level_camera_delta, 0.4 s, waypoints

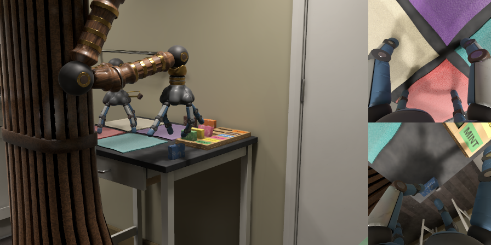R -28 404 1804, -1 100 0, 75 1 -66, 43, tips 0 -31 178, 146 0 157, 0 31 179, -144 0 160. L -316 484 2270, 0 100 0, 76 0 -65, 195, tips 0 110 179, 110 0 179, 0 -110 179, -110 0 179. Base. Camera 1327, 0 20 98, 100 0 0

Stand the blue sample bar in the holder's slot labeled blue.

R497538491500501500499t500501500i501500500m500500500r497500497 L500500500500500500500
